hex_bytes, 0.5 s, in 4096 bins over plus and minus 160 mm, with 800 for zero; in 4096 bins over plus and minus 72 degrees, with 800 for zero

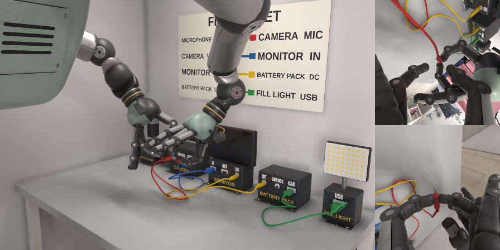R -30 269 866, -62 77 -18, -63 -62 -48, 4, tips 0 -13 128, 23 89 140, 0 8 130, -23 78 145. L -56 237 887, 56 78 -29, 83 -54 14, 29, tips 0 24 145, 23 -101 131, 0 -22 147, -23 -101 131. Base. Camera 395, 0 20 98, 100 0 0

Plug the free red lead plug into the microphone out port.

805802801800800800FFF80080080080080080080080080080080080083581D8DF7D67FA7D6DB08007DA7F980081280A80084B7F2800811809800800800
